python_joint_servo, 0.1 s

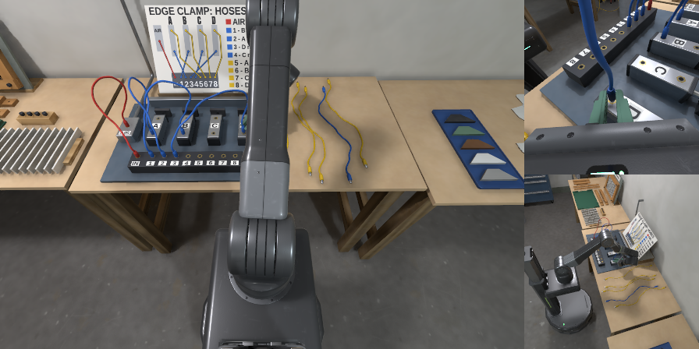R joints 3 63 61 38 99 -143, 545 57 899, -54 64 -55, 76 65 0, 12. Torso joints 483. Base. Head 0 55. Camera -95 0 1514, 57 0 -82, 0 -100 0
arm.servo_j([0.055, 1.106, 1.066, 0.660, 1.735, -2.494])
arm.gripper.move(0.012)
torso.move(0.483)
base.move(0.000, 0.000, 0.000)
head.move(-0.001, 0.960)

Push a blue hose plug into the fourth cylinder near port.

arm.servo_j([0.054, 1.118, 1.064, 0.656, 1.724, -2.499])
arm.gripper.move(0.000)
